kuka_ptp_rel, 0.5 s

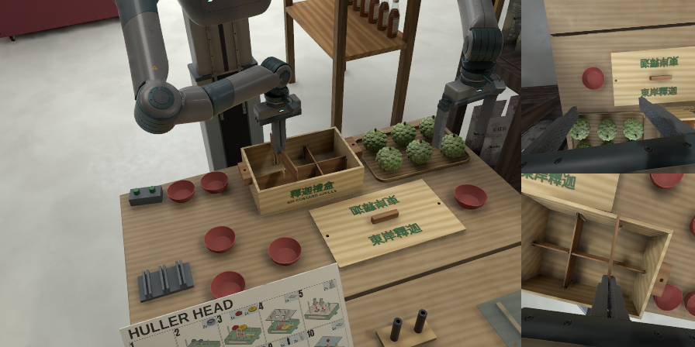R joints 58 12 -103 115 -127 87 -72, 350 31 855, 0 0 -100, 1 -100 0, 3. L joints 71 56 -87 85 80 -76 30, 624 441 948, 0 0 -100, 0 -100 0, 128. Torso joints 867. Base. Camera 1349 -341 1692, -72 22 -66, 35 93 -8

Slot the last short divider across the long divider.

R: PTP_REL {A1 -3.01, A2 -0.25, A3 -1.51, A4 -5.33, A5 -2.82, A6 -3.38, A7 0.13}
R: GRIP(0.0)
L: PTP_REL {A1 0.00, A2 -0.05, A3 0.00, A4 -0.07, A5 0.01, A6 -0.01, A7 -0.02}
